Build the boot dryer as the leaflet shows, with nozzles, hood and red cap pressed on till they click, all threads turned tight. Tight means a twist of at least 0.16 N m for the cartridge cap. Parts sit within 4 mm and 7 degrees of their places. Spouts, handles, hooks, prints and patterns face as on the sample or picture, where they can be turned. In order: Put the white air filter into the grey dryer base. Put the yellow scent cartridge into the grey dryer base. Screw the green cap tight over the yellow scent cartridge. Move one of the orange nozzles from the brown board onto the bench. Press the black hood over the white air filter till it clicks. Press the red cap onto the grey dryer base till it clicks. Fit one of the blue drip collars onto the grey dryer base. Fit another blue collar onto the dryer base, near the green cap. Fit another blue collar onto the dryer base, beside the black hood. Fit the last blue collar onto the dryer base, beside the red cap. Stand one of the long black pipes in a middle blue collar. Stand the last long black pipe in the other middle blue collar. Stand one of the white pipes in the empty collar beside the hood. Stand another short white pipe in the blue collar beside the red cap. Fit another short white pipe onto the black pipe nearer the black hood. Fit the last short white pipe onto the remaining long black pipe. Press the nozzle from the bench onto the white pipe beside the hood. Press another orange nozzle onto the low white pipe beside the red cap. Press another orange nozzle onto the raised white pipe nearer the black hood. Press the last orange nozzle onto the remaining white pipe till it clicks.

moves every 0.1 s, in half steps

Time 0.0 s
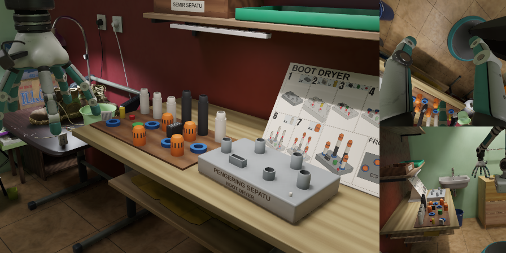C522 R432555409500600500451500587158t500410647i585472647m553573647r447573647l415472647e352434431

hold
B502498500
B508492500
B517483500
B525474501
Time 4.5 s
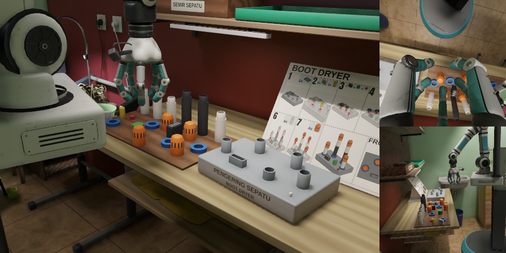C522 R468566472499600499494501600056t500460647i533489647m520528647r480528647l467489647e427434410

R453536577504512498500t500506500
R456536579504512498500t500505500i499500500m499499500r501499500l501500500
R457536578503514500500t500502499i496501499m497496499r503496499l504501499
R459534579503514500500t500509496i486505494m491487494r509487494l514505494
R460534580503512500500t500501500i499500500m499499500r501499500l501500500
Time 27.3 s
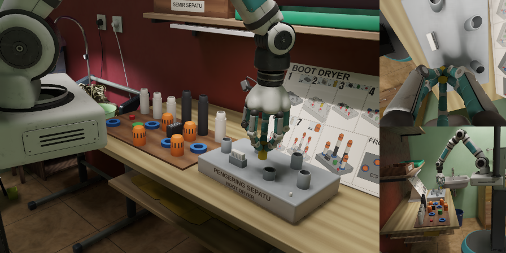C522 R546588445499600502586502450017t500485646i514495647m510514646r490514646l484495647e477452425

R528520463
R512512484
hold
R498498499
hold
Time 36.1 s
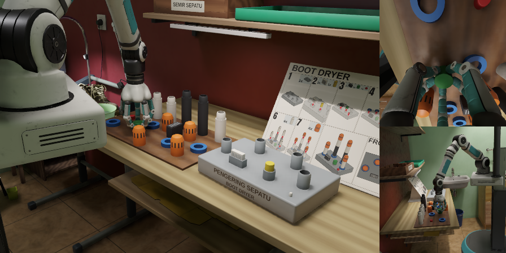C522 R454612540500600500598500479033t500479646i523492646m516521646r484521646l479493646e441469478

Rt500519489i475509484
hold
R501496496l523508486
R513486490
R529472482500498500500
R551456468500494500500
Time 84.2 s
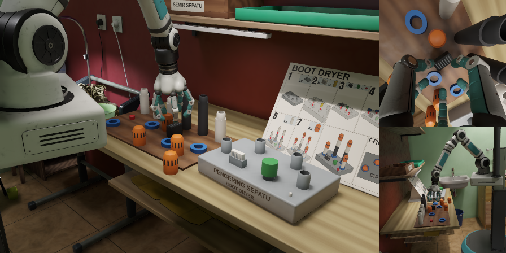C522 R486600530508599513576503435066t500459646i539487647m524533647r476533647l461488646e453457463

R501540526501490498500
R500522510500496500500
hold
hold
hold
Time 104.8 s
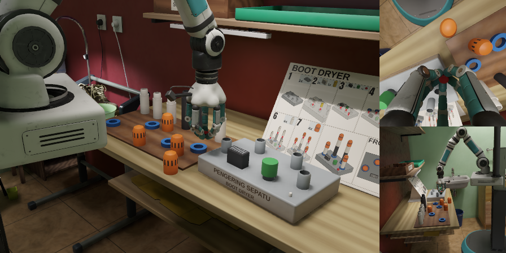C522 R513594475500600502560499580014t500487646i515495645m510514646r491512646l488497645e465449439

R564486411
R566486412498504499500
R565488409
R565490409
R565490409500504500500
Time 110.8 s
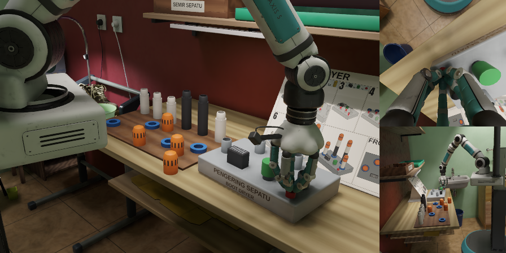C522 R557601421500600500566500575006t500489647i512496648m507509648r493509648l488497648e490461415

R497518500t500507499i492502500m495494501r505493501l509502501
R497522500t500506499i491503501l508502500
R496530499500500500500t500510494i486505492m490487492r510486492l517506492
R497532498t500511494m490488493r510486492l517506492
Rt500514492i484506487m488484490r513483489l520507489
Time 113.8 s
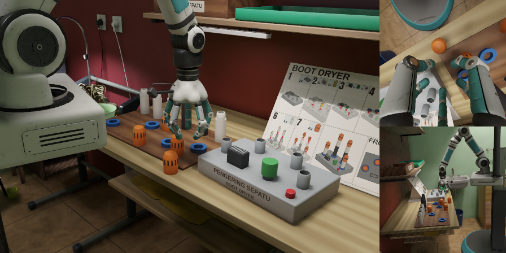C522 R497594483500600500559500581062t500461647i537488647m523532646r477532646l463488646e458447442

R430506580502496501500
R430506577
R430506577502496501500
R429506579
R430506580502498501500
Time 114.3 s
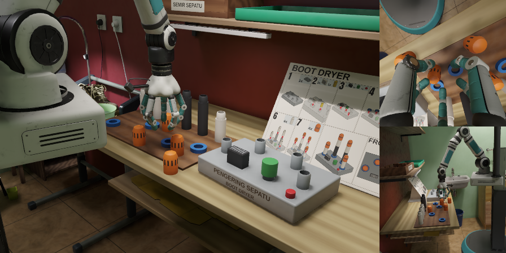C522 R480596502500600500557500582062t500461647i537488647m523532646r477532646l463488646e450450453

R430506580503496500500
R429506579
R430506577502496501500
R430506577
R429508579502498501500
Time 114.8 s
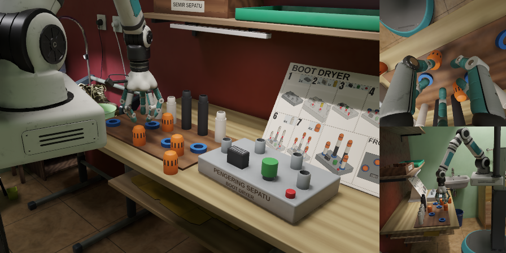C522 R461598524501600500555500584062t500461647i537488647m523532646r477532646l463488646e442456465

R429512579502498501500
R430514577502496501500
R430516577
R429520575502498501500
R432526571502498501500
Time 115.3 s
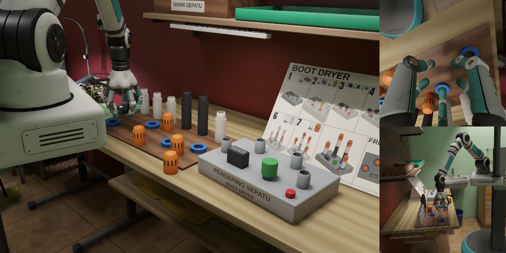C522 R442602546500600500553500585063t500461647i537488647m523532646r477532646l463488646e433466477

R439532564500496500500
R457532548
R473528530
R486514512
hold
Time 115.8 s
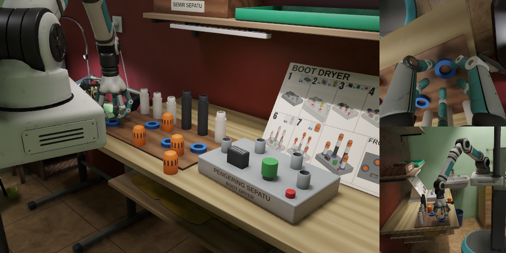C522 R430611559500600499551500586063t500461647i537488647m523532646r477532646l463488646e428477485

hold
hold
R501498498
hold
hold
R502498497
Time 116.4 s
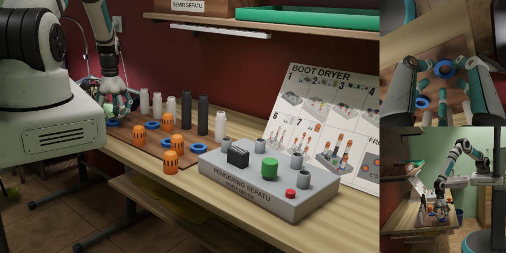C522 R429611559500600500551500586063t500461647i537488647m523532646r477532646l463488646e428477485

hold
hold
hold
R493510500
R489522502
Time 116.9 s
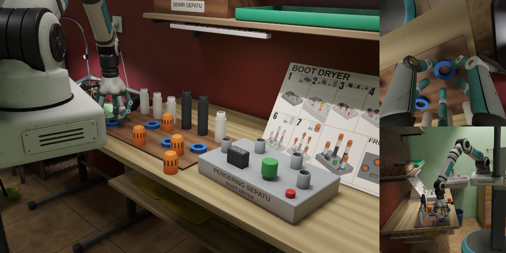C522 R429612559500600500551500586063t500461647i537488647m523532646r477532646l463488646e428478486

R490526500502498501500
R494524501
R498514499
hold
hold
hold
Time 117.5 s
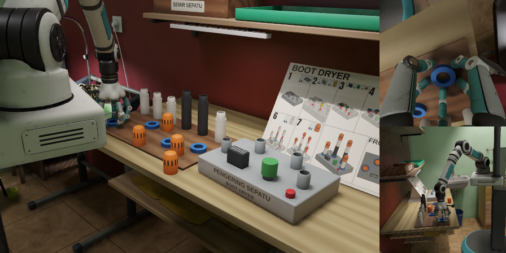C522 R428617560500600501550500586063t500461647i537488647m523532646r477532646l463488646e428481488

hold
hold
R497496498
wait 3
Rt500504499i497501500m498498500r502498500l502501500
R500500497t500506499i495501500m497496500r503496500l504501500
Rt500505500
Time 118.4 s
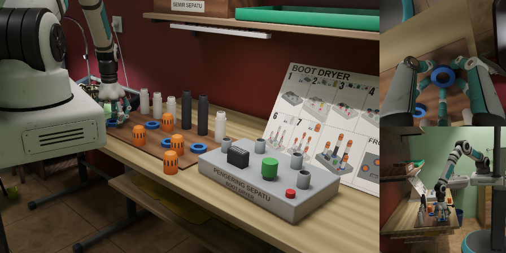C522 R428617560500600501550500586057t500464646i535489647m522530646r478530646l464488646e428481487

Rt500504500i495502500m497496500r503496500l504501500
Rt500504500i496502500m497496500r503496500l504502500
Rt500504500i495502500r503496500
R500490497t500499500i500501500m499499500r499500500l504501500
R500486497t500499500i501500500m500501500r500501500l504501501
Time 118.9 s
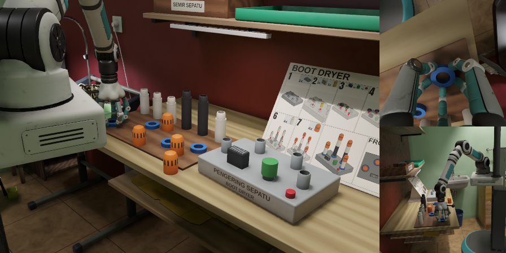C522 R428616560500600501550500586049t500468647i531490647m519527647r480527647l469490646e428481487

R501488498t500502499i497501499m499498499r502498499l501500500
Rt500507498i490503497m495493497r506492497l506502497
Rt500510496i485505494m492488494r509487494l511504494
Rt500511496i483506493m490486493r511486493l514505493
R501496496
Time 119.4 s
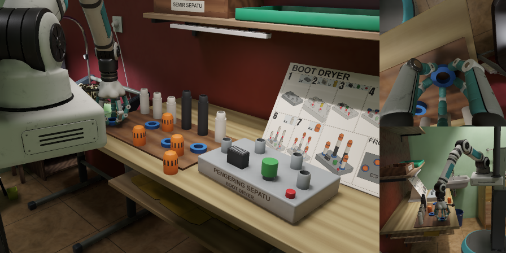C522 R428615560500600501550500586046t500470646i530490647m518526646r481526646l471491646e428480487

R512492487500502500500l513504495
R531484476
R554476461500504500500
R574472448500506500500
R584472441500508500500
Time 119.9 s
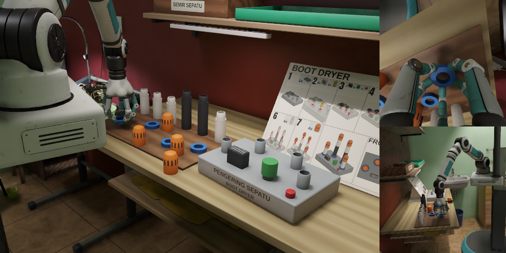C522 R436612554499600501552500585046t500470646i530490647m518525646r481526646l471491646e433473482

R588472439498508499500
R588474439498506499500
R587474437498506499500
R588476436498508499500
R590476437501508498500
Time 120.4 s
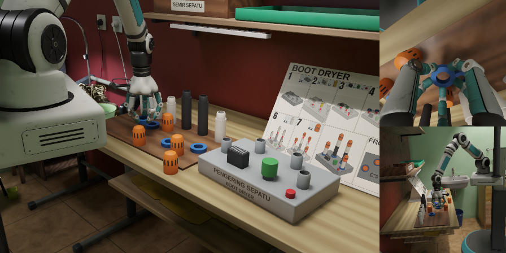C522 R460605538500600500558500582046t500470646i530490647m518525646r481526646l471491646e445464473

R590476437500506500500
R590476437498506499500
R588478439498508499500
R587480437498508499500
R588478436498506499500i485507493m490488494l513503495
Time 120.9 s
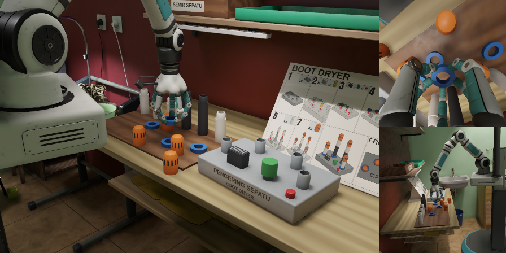C522 R484600522500600500563500577046t500470646i530490647m518525646r481526646l471491646e456458462

R590480437498506499500
R590480437501508498500
R590480437500508500500
R590480437498508499500
R590482437498506499500
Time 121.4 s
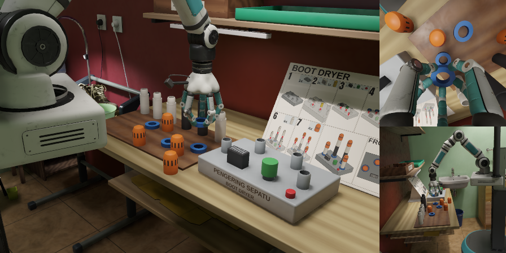C522 R509595505499600500568501573046t500470646i530490647m518526646r480526646l471490646e466456453

R590482437498506499500
R588482436498508499500
R590484437500508497500
R590488437500508500500
R587494437500506500500
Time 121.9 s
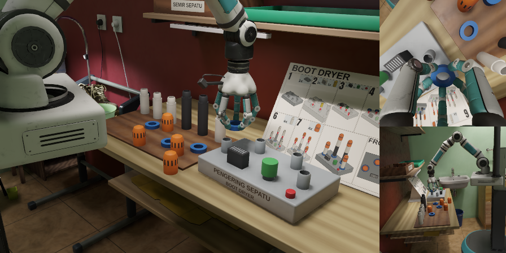C522 R535590488500600500573501568046t500470646i530490647m518526646r480526646l471490646e475458444

R580500443498506499500t500511496i484506493m491487494r512488493
R561510456
R539516472500504497500
R518512486
R505504494
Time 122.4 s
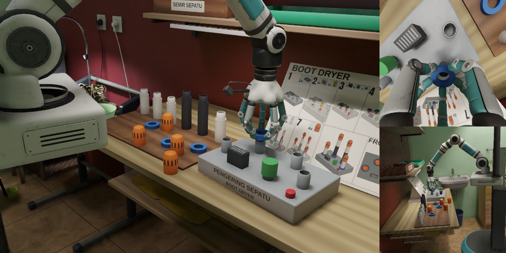C522 R550593478500600499576500565046t500470646i530490647m518526646r481526646l471491646e483462441

R500498497500500500500
hold
R498498499
hold
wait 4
R500508500
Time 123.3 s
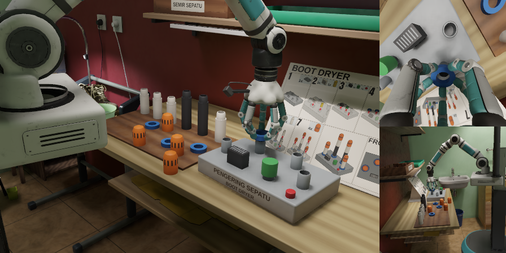C522 R550593478500600499576501565046t500470646i530490647m518526646r481526646l471491646e483463441

R500516500
R500524500
R500526500502500501500
R498532499
R500534497
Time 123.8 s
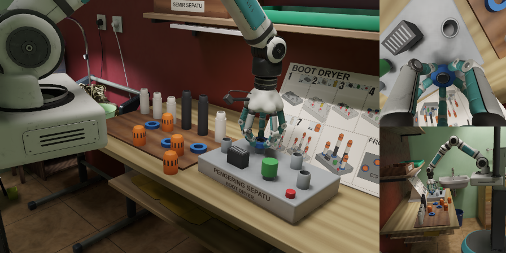C522 R550600478499600499576501565046t500470646i530490647m518526646r481526646l471491646e486466443

R500530497
R498522499t499511495r512488493l512503495
R498512499
hold
hold
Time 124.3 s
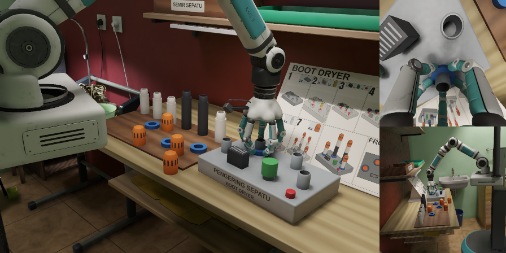C522 R550605478499600500576501565048t500470646i530490647m519526646r480526647l470491646e488469444

R500500497t500505498i492503497m495493497r506494497l506501498
R500498497t500500501i499500500m500499500r500499500l501500500
Rt500499500i501500500m500501500r500501500l499500500
Rm500501500r500501500
Rt500500499m500501500r500501500l499500500
Rt500499500i501500500m501501500r500501500l499499500
Rt500495500i505498500m503504500r497504500l495498500
R498496499t500493500i507498500m504505500r496505500l494498500
R498480499i505499500m503503500r498503500
R494462501498504499500
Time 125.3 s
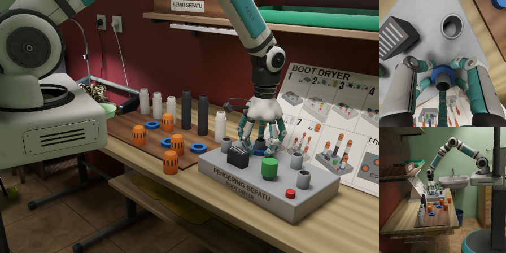C522 R550604478499600500576501565062t500462646i537488647m523532647r476532647l464489646e488468443

R483448510498510499500
R467444520500514497500
R445456534501516498500
R425472544500520500500
R414488551499520502500
